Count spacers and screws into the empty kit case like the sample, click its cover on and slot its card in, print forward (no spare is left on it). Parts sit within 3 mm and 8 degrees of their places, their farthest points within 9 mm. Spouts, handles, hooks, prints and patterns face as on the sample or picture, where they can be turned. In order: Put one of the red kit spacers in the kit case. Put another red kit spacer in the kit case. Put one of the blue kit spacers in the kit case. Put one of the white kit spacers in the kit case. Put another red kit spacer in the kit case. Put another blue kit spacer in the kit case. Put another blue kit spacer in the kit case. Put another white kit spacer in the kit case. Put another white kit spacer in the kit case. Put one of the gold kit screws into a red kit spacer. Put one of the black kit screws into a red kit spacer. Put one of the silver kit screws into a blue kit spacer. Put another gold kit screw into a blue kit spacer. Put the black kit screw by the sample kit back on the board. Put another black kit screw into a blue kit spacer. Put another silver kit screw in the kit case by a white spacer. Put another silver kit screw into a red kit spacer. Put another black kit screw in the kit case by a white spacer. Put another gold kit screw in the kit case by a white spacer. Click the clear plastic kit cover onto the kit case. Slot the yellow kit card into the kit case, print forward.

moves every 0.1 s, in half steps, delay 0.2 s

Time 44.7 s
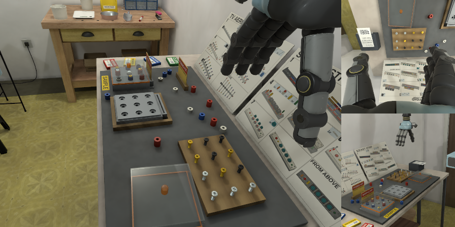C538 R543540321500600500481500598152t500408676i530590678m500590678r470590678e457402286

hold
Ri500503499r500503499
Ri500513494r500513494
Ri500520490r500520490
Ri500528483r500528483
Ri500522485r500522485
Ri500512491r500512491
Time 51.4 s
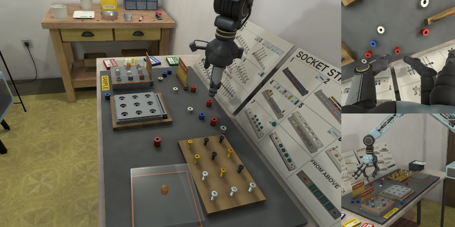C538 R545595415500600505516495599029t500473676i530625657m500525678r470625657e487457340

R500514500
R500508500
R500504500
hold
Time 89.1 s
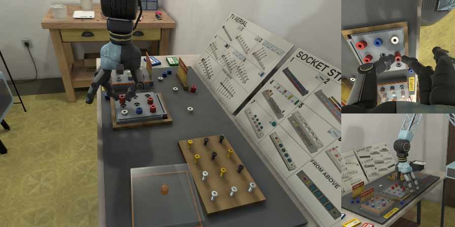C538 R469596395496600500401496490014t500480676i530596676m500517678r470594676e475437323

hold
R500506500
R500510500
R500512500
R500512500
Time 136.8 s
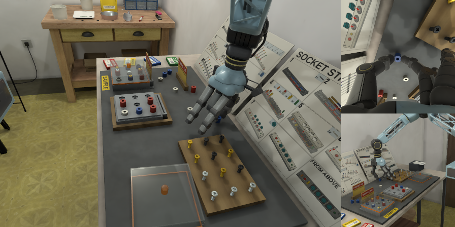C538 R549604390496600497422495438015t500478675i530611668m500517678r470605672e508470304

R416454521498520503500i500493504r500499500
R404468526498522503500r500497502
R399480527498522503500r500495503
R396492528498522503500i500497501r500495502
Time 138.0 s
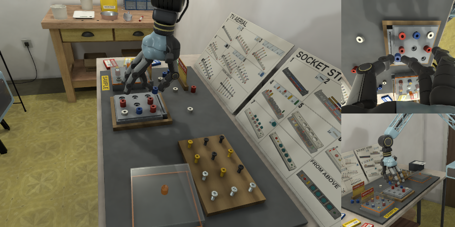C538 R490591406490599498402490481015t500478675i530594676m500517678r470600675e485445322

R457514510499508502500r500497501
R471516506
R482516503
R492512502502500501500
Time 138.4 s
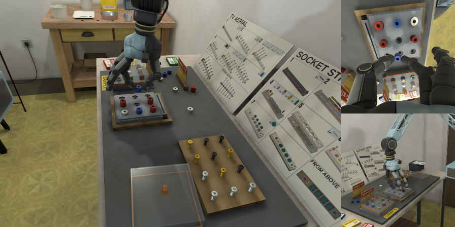C538 R478594409489599499401489490015t500478675i530594676m500517678r470597675e483445327

R496508502
hold
hold
hold
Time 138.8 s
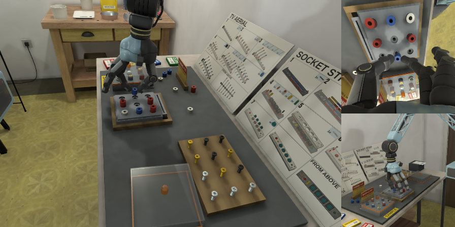C538 R477597409488599499401488490015t500478675i530594676m500517678r470595676e483446328

hold
hold
R501504498
R503508499
R503510499
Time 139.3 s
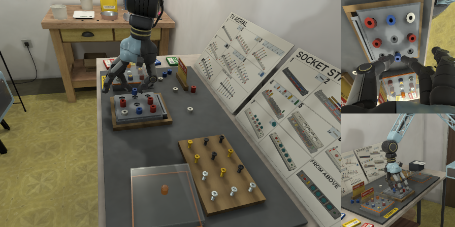C538 R477597410488599499401488490015t500478675i530594676m500517678r470595676e483446328

R501510498
R500508500
R500504500
hold
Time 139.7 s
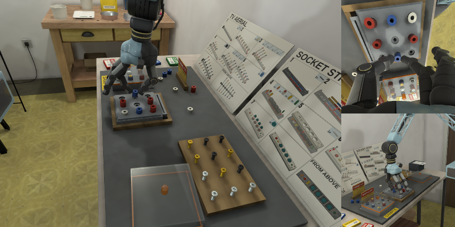C538 R477599409488599499401488490015t500478675i530594676m500517678r470595676e484447329

hold
R500502500
hold
R500504500
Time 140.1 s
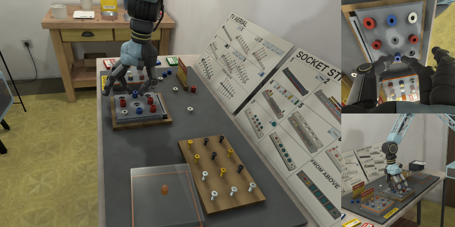C538 R477599409488599499401488490015t500478675i530594676m500517678r470595676e484447329

R500504500t500505499m500495499
R500504500t500502500m500498500
R500504500t500499500m500500499
Rm500500499
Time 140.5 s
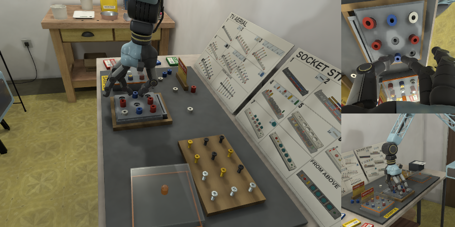C538 R477600409488599499401488490016t500479676i530594676m500518678r470595676e484448330

Rt500498499m500500499
Rt500498500m500501500
Rt500496500i500502499m500503500r500502499
hold
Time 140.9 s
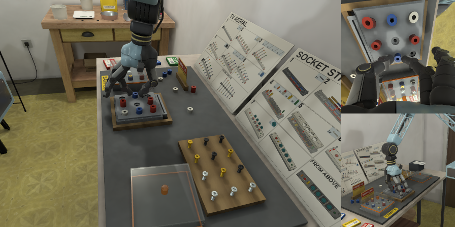C538 R477601409488599499401488490019t500477675i530594676m500519678r470595676e485448330

hold
Rt500498500
Rt500498500
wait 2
R500486500t500497500m500502500
R502470501500502500500
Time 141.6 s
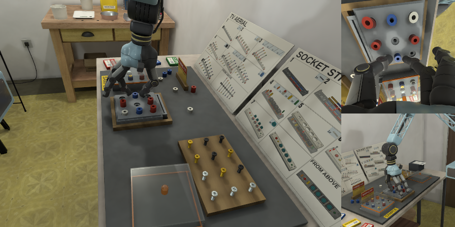C538 R477601409488599499401488490025t500473675i530596675m500521678r470597675e484448330

R503448506500510500500t500500501i500512494m500503500r500513493
R507430516498520499500t500501500i500519489r500520488
R517426535499528497500i500517490r500520488
R524434555499532497500t500501500i500517489r500515489
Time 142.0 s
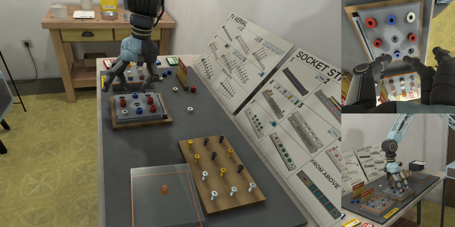C538 R478592411489599500401489495029t500472676i530602672m500524678r470603672e480442327

R531450571498536499500i500512491r500509493
R534466582498536499500i500508494r500506495
R536480585499536497500
R538490586500536496500i500505496
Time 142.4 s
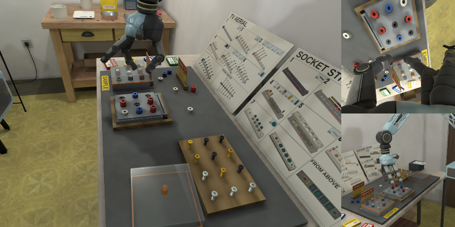C538 R483579423490600502403490520029t500473676i530621660m500525678r470622659e476441332

R537498588500536496500i500503497
R537506588501536498500
R537516588499534497500
R537526584500534496500i500503497
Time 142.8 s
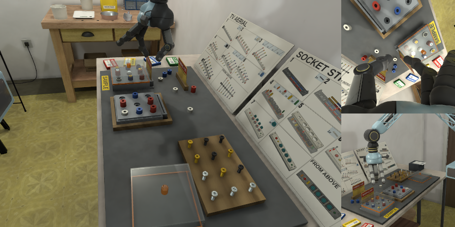C538 R491577443493600503412492546029t500473676i530623658m500525678r470624657e476449346

R532540576500534496500
R528552564499534497500
R519558548499530497500
R512558532502524497500
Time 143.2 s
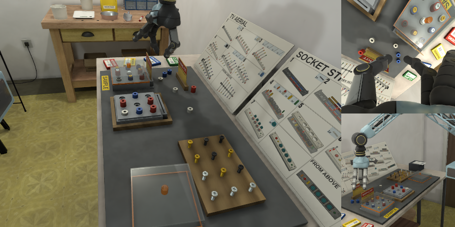C538 R499584461495600503427494568029t500473676i530622659m500525678r470624657e476462361

R509550517502518497500
R506544506501512498500
R502534504501508498500
R499526502
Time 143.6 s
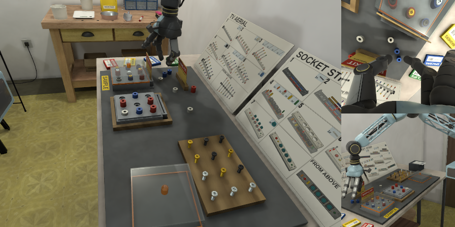C538 R502595467497600504440495580029t500473676i530622659m500525678r470624657e476470368

R500516500
R501510498
hold
hold
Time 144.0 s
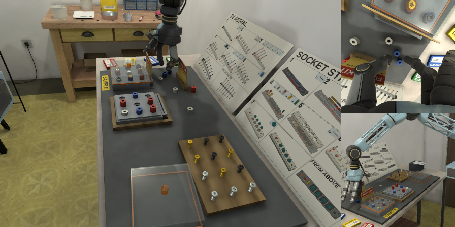C538 R502600468497600504442495581029t500473676i530622659m500525678r470624657e476472369

hold
hold
R501508498
R501518498
R501524498
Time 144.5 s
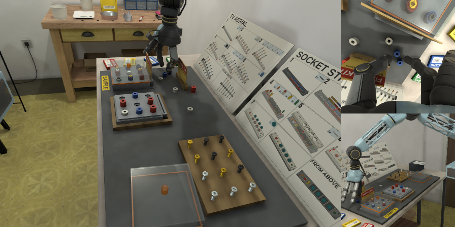C538 R502601467497600504441495581029t500473676i530622659m500525678r470624657e476472369

R500522500
R498518499
R500514500t500501500i500503497m500499500
R500510500t500505500m500496500
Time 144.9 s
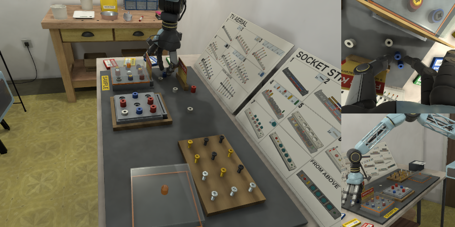C538 R502606467497600504441495581029t500473676i530622659m500525678r470624657e477475370

R500506500
Rt500505500i500503497m500496500
Rt500505500m500496500
Rt500505500m500496500
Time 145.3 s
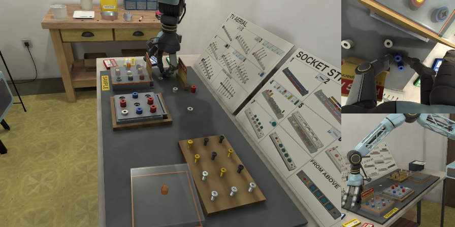C538 R502608467497600504441495581021t500477676i530621660m500521678r470624657e477476371

Rt500505500m500496500
Rt500502499i500503497m500497499
Rt500504498i500499500m500492497r500496503
Ri500495504m500491497r500492507
Rt500506498i500493505m500490497
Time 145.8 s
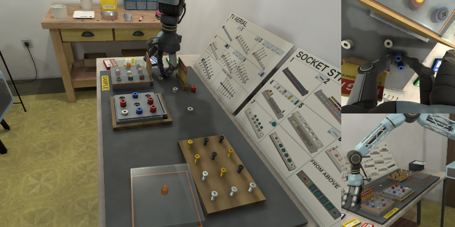C538 R502608467497600504441495581017t500480676i530620661m500520678r470624657e477476371

R500498500i500494504r500492506
R500488500i500497502m500491497r500492506
R499472497500502500500i500499500r500492506e502488489
R500446496500510500500r500492505
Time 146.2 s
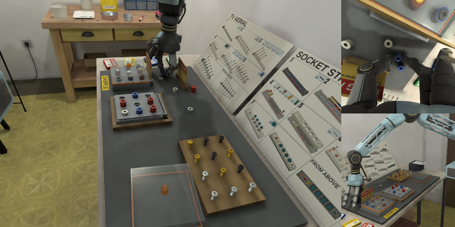C538 R502608467497600504441495581015t500480676i530607671m500519678r470615665e477475371

R501424494500518500500
R497406489500526500500r500497502
R493402480499532502500r500496502
R491402467499536502500
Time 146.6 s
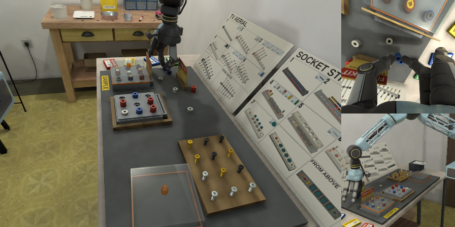C538 R502595466498600505450495586015t500480676i530602674m500519678r470606671e474466366

R490408457499536502500
R483418442500534500500r500497502
R480434426498534499500r500496502
R477454411497534501500
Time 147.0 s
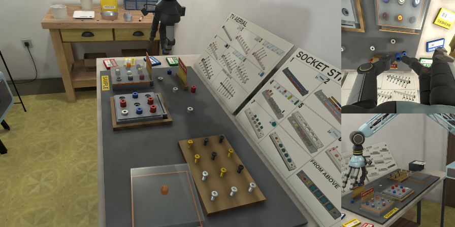C538 R500574459499600506474494596015t500480676i530602674m500519678r470602673e466449356

R476476405499534502500r500499500
R476496401499536502500r500499500
R473510402499536502500r500498501
R475530407497534501500
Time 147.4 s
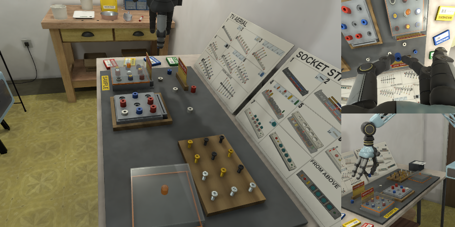C538 R495566439501600506501494600015t500480676i530602674m500519678r470599675e457433343

R478548414497534501500r500497501
R482566432499532502500
R488576449499532502500
R491574467497528501500
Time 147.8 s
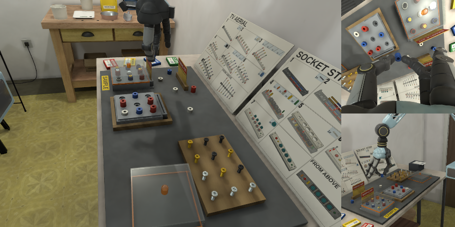C538 R490574420502600505527494596015t500480676i530602674m500519678r470595676e452428338

R494566483498522499500
R497554489500516500500
R500544493500510500500
R499534497500506500500
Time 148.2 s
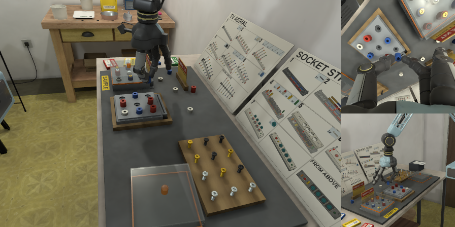C538 R488589413502600504545495589015t500480676i530602674m500519678r470595676e454432344

R498524499
R498514499
R500508500
hold
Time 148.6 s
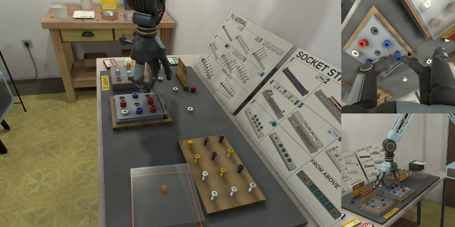C538 R488596413502600504549495587015t500480676i530602674m500519678r470595676e456435347

R500500500
hold
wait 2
R501506498
R502510497
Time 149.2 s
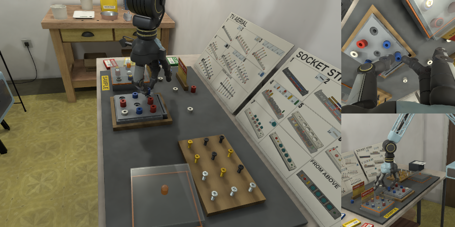C538 R488597413502600504549495587015t500480676i530602674m500519678r470595676e456435347

R501512498
R500508500
hold
hold
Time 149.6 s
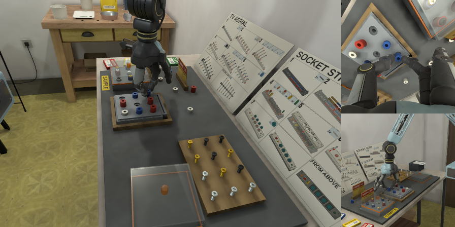C538 R488599412502600504549495587015t500480676i530602674m500519678r470595676e457436348

hold
R501502498
R501504498
R500504500
R500504500t500504499i500505497m500493498
R500504500t500501499i500502499m500498499
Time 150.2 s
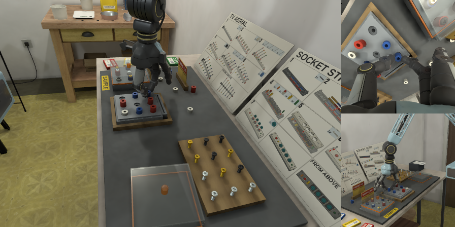C538 R488600412502600504549495587015t500480676i530602674m500519678r470595676e457437349

R500504500t500499500i500501500m500501500
hold
Rt500499500
R501502498t500498500i500498501m500501500
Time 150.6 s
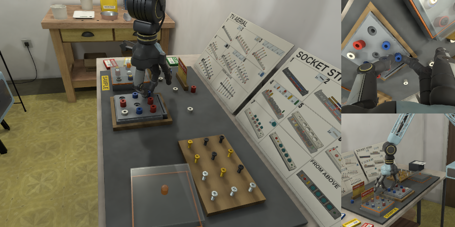C538 R488600412502600504549495587018t500479676i530603674m500520678r470595676e457437349

Rt500496500i500503499m500503500r500505497
Rt500496500m500504500
Ri500510494m500502500r500513493
Ri500513491r500518490
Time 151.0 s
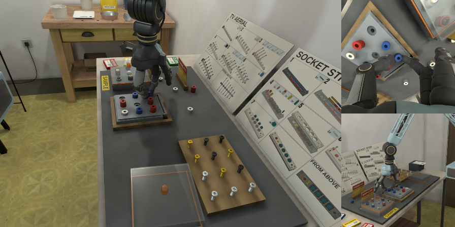C538 R488601412502600504549495587022t500477676i530604673m500522678r470597675e457437349

Ri500510492r500516490
Ri500514489r500514490
Rr500510492
Ri500510492r500508494
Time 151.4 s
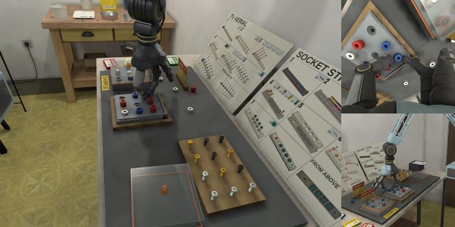C538 R488601412502600504549495587026t500475676i530613667m500524678r470615665e457437349

hold
Ri500503497r500502498
hold
hold
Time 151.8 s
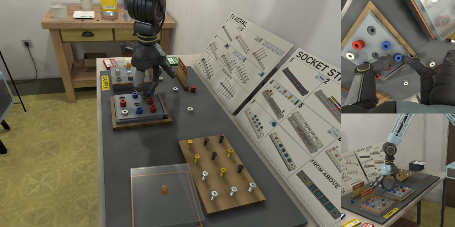C538 R488601412502600504549495587026t500475676i530622659m500524678r470624657e457437349

Ri500504496r500504496
Rr500505496
hold
hold
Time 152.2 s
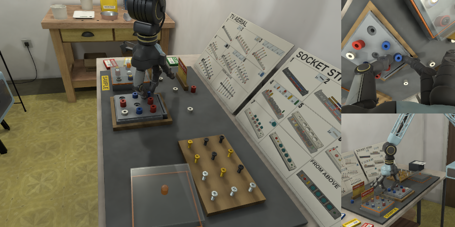C538 R488601412502600504549495587026t500475676i530622660m500524678r470622660e457437349

R500486500t500498500m500501500r500501499
R501472498
R512452495500502500500
R529440494m500501500
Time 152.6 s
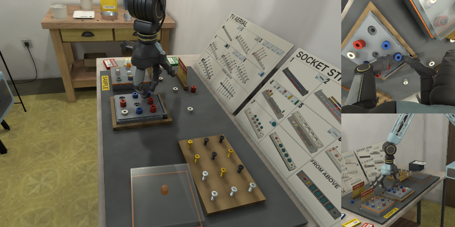C538 R488598412502600504549495587027t500474676i530622660m500524678r470625657e456436348

R557446489500504500500
R580462481500506500500
R595482479
R598496478500504500500
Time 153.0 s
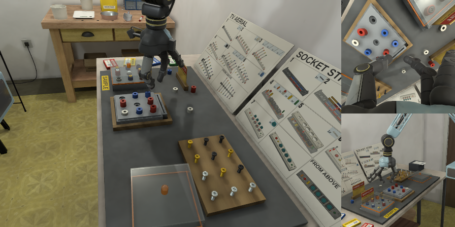C538 R500587410503600504551495586029t500473676i530622660m500525678r470625657e457432340

R593512479500506500500
R581526480500506500500
R564538486500504500500
R545544489
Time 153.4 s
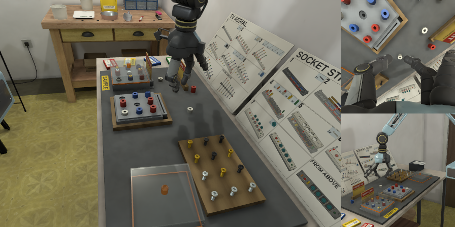C538 R520589406502600504554495584029t500473676i530622660m500525678r470625657e468438338

R525542493501502498500
R514538496
R505530499
R503522499
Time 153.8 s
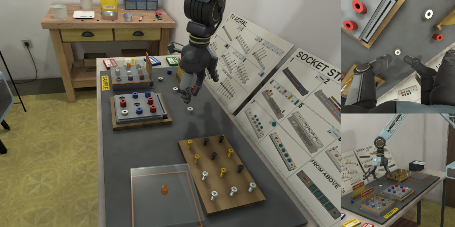C538 R526598404502600504556495583029t500473676i530622660m500525678r470625657e475445340

R500514500
R498508499
hold
hold
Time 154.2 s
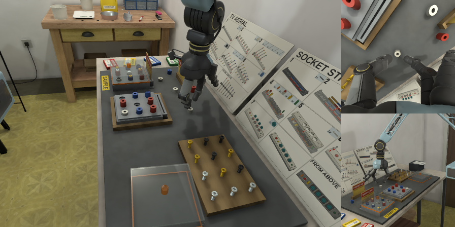C538 R527602404503600504556495583029t500473676i530622660m500525678r470625657e476447341

R500498500500502500500
hold
hold
R501508498
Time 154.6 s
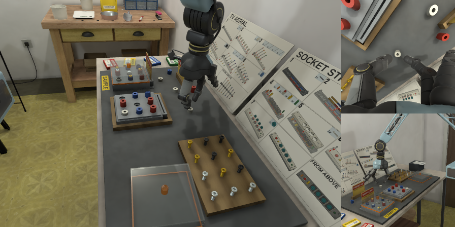C538 R527602404503600504556495582029t500473676i530622660m500525678r470625657e476446341

R501518498
R500524500
R500522500
R500520500
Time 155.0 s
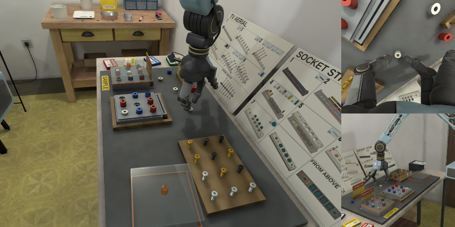C538 R527605404502600504556495582029t500473676i530622660m500525678r470625657e477448342

R501516498t500501500i500503497m500497500
R500510500t500505500m500494500
R500504500
R500502500t500505500m500494499
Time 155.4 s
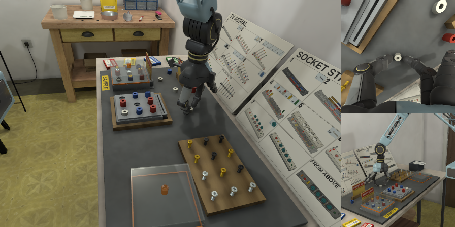C538 R527608404502600504556495582026t500474676i530621660m500523678r470625657e478450344

Rt500505500m500494499
Rt500505500m500494500
Rt500501499m500497499r500499501
Rt500503498i500501499m500493497r500496504
Rt500505498i500496503m500491496r500493506
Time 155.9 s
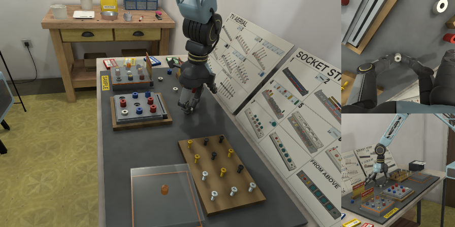C538 R527609404503600504556495582016t500479676i530621661m500518679r470625657e478451344

Rt500506498i500493506m500491497r500491507
Ri500493506r500490508
R500498500i500495504r500493505
R500486500r500497502
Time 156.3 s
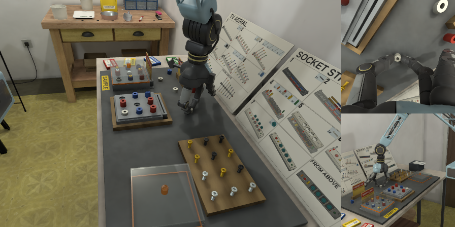C538 R527609404503600504556495582015t500479675i530613667m500517678r470612667e479451344

R498470499
R489446498500498500500i500498501r500497502
R477430496500496500500
R448432493500496500500i500498501r500496502
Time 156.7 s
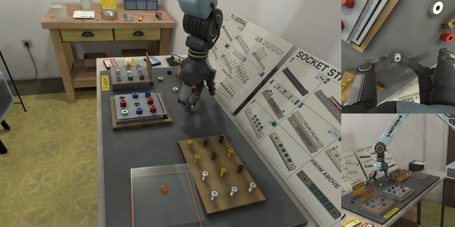C538 R526602404503600504556495583015t500479675i530609670m500517678r470609670e476447342

R421448489499496502500i500496502r500498501
R405472489499494502500i500495503r500498501
R399490491500494500500i500495503r500496502
R400498489500496500500i500495502
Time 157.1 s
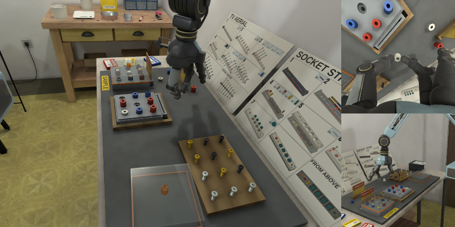C538 R511591402502600505553495585015t500479675i530605672m500517678r470605672e464435337

R403500488499496502500
R415504491499496502500i500497501r500496502
R429510491i500495502
R444516493499498502500
